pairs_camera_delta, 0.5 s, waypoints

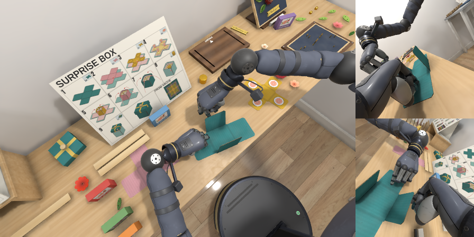R 118 -14 641, 10 49 87, -92 39 -12, 0, tips 21 44 80, 17 48 125, 6 44 75, -10 40 66, -22 39 59. L 102 100 655, 49 12 86, -72 61 33, 0, tips 21 -45 81, 17 -50 125, 6 -43 75, -10 -40 66, -23 -39 60. Base. Camera 653, -6 -41 -91

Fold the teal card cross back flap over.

R: position x=+16 y=+29 z=-17 rotation rx=-12.0 ry=-5.5 rz=+5.7 thumb thumb_x=+0 thumb_y=+0 thumb_z=+0 index index_x=-1 index_y=+0 index_z=+0 middle middle_x=+0 middle_y=+0 middle_z=+0 ring ring_x=+0 ring_y=+0 ring_z=+0 little little_x=+0 little_y=+0 little_z=+0 | L: position x=+0 y=+2 z=+7 rotation rx=-0.5 ry=-0.3 rz=+0.0 thumb thumb_x=+0 thumb_y=+0 thumb_z=+0 index index_x=-1 index_y=-3 index_z=+0 middle middle_x=+0 middle_y=+0 middle_z=+0 ring ring_x=+0 ring_y=+0 ring_z=+0 little little_x=+0 little_y=+1 little_z=+0 | base forward=+0 left=+0 turn_left=+0.0
